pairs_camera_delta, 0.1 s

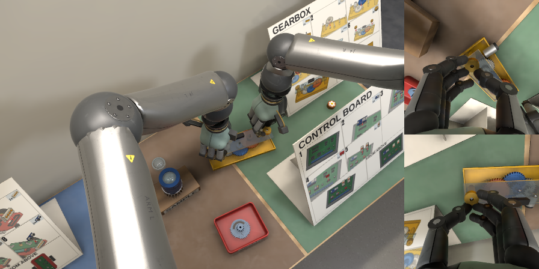R 184 -29 1012, 4 46 89, -93 34 -14, 0, tips 0 -8 143, 23 17 147, 0 8 145, -23 1 142. L 43 41 983, 5 46 89, 40 -82 40, 7, tips 0 13 143, 23 -15 146, 0 -12 145, -23 -1 141. Base. Camera 961, -5 -46 -89

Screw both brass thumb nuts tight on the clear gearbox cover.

R: position x=+2 y=-1 z=+0 rotation rx=+0.1 ry=+0.1 rz=-0.5 thumb thumb_x=+0 thumb_y=+0 thumb_z=-1 index index_x=+0 index_y=-3 index_z=+0 middle middle_x=+0 middle_y=+0 middle_z=-1 ring ring_x=+0 ring_y=+1 ring_z=+0 | L: position x=-3 y=+1 z=+1 rotation rx=+0.2 ry=-0.3 rz=+0.0 grip=-7 thumb thumb_x=+0 thumb_y=-2 thumb_z=-1 index index_x=+0 index_y=+2 index_z=+0 middle middle_x=+0 middle_y=+1 middle_z=+0 ring ring_x=+0 ring_y=+0 ring_z=+0 | base forward=+0 left=+0 turn_left=+0.0
